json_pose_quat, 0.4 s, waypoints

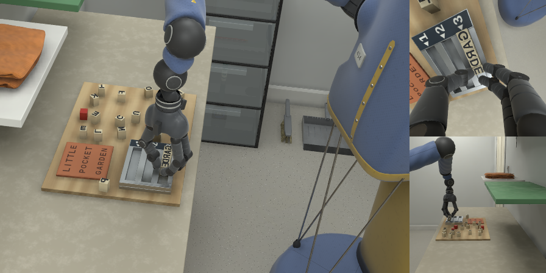R 689 85 60, 1 0 -100, -74 67 0, 11, tips 0 -18 176, 15 19 178, -15 13 176. Base. Camera 955 1358 1148, -22 -76 -61, -97 21 9
{"arm": {"position": [0.689, 0.085, 0.060], "rotation": [0.005, -0.406, 0.914, 0.000], "gripper": 0.011, "thumb": [0.000, -0.018, 0.176], "index": [0.015, 0.019, 0.178], "middle": [-0.015, 0.013, 0.176]}, "base": [0.000, 0.000, 0.000]}

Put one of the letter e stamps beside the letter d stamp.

{"arm": {"position": [0.690, 0.085, 0.059], "gripper": 0.015, "thumb": [0.000, -0.021, 0.176], "index": [0.015, 0.021, 0.178], "middle": [-0.015, 0.015, 0.176]}}
